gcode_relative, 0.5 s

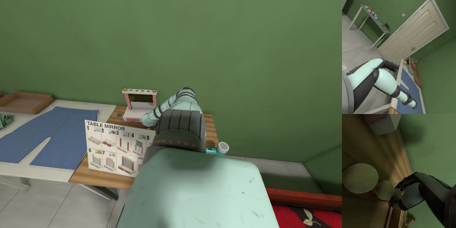R 100 -574 44, -52 24 -82, -42 -91 0, 26, tips 13 19 105, 18 58 106, 3 57 105. L 407 108 363, 48 -88 1, -84 -46 29, 81, tips 13 10 103, 18 -89 104, 3 -89 105. Base. Head -80 45. Camera 29 -82 721, 9 -70 -71, -98 -17 5

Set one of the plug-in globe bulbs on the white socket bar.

T1 G91 G1 X0.7 Y-0.8 Z22.0 A0.0 B0.0 C0.0 S10.6
T1 M100 (thumb) 0.1 3.1 -1.0
T1 M100 (index) 0.5 -1.2 -0.6
T1 M100 (middle) -0.2 -1.4 -0.2
